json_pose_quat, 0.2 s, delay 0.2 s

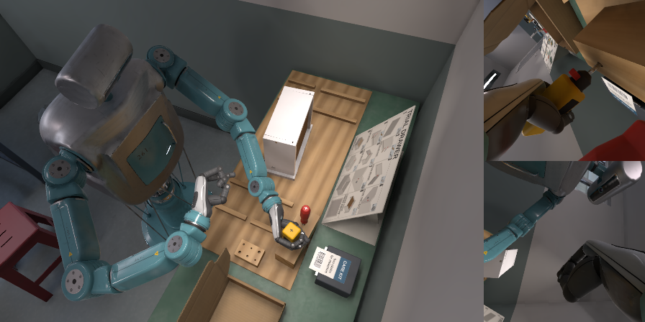R 509 -54 414, 46 85 -27, -72 53 45, 0, tips 23 47 83, 17 51 126, 6 44 75. L 731 -59 186, 100 1 0, -1 100 0, 0, tips 20 -41 121, 23 -51 115, 6 -40 103. Base. Camera 795 -371 1172, -32 42 -85, 88 46 -11
{"right": {"position": [0.509, -0.054, 0.414], "rotation": [0.430, -0.229, 0.762, 0.426], "gripper": 0.000, "thumb": [0.023, 0.047, 0.083], "index": [0.017, 0.051, 0.126], "middle": [0.006, 0.044, 0.075]}, "left": {"position": [0.731, -0.059, 0.186], "rotation": [0.706, -0.004, 0.708, 0.002], "gripper": 0.000, "thumb": [0.020, -0.041, 0.121], "index": [0.023, -0.051, 0.115], "middle": [0.006, -0.040, 0.103]}, "base": [0.000, 0.000, 0.000]}

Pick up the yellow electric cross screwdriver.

{"right": {"position": [0.510, -0.054, 0.414], "thumb": [0.021, 0.045, 0.080], "index": [0.017, 0.048, 0.125], "middle": [0.006, 0.043, 0.074]}, "left": {"position": [0.731, -0.061, 0.229], "rotation": [0.707, -0.005, 0.707, 0.003], "thumb": [0.025, -0.074, 0.101], "index": [0.018, -0.035, 0.105], "middle": [0.008, -0.029, 0.087]}}
